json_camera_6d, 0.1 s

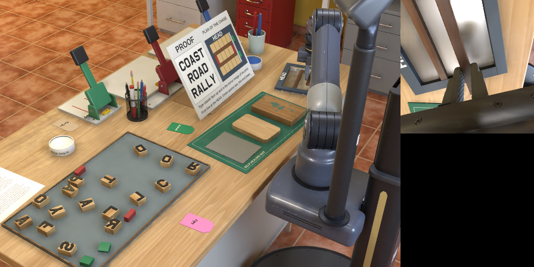R 441 -226 2297, 0 82 58, 94 20 -28, 13. Base. Camera 1189, 0 -82 -57
{"arm": {"position": [0.441, -0.226, 2.297], "rotation": [0.339, -0.541, 0.770, 0.941, 0.196, -0.276], "gripper": 0.013}, "base": [0.000, 0.000, 0.000]}

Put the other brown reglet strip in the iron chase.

{"arm": {"position": [0.444, -0.227, 2.301], "rotation": [0.347, -0.539, 0.768, 0.938, 0.200, -0.283], "gripper": 0.008}, "base": [0.000, 0.000, 0.000]}
